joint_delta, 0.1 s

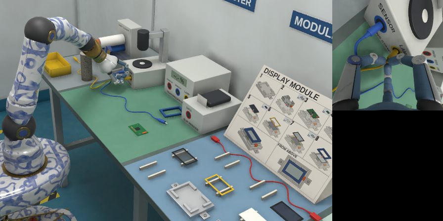R joints -1 15 38 111 120 -41 -37, 554 199 46, 64 -8 -76, 28 -91 32, 6, tips 0 -13 132, 9 5 131, -9 6 132. Torso joints 299. Base. Camera -131 -1221 847, 47 72 -52, 86 -51 6

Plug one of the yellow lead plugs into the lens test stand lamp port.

R499497501503501499503518t500492501i508505502m492505501 B500500500
